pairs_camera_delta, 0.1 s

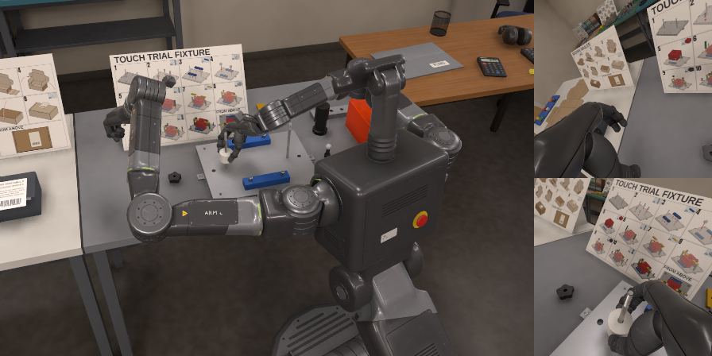R -123 -75 1583, -39 81 43, -54 -58 61, 34, tips 15 20 125, 24 69 125, 6 69 125, -11 43 56, -22 42 51. L -368 -101 1399, -4 75 67, 86 36 -36, 61, tips 15 -9 125, 24 -85 125, 6 -84 126, -10 -41 66, -22 -40 59. Base. Camera 1084, 4 -74 -67

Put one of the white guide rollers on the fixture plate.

R: position x=-1 y=+20 z=+18 rotation rx=+0.1 ry=+0.0 rz=+0.0 grip=-15 thumb thumb_x=+1 thumb_y=+16 thumb_z=-3 index index_x=-1 index_y=-8 index_z=-2 middle middle_x=+1 middle_y=-7 middle_z=-2 ring ring_x=+0 ring_y=+0 ring_z=+0 little little_x=+1 little_y=-1 little_z=+0 | L: position x=+0 y=+0 z=+0 grip=-1 thumb thumb_x=+0 thumb_y=+1 thumb_z=+0 index index_x=+0 index_y=+0 index_z=+0 middle middle_x=+0 middle_y=+1 middle_z=+0 ring ring_x=+0 ring_y=+0 ring_z=+0 little little_x=+0 little_y=+0 little_z=+0 | base forward=+0 left=+0 turn_left=+0.0
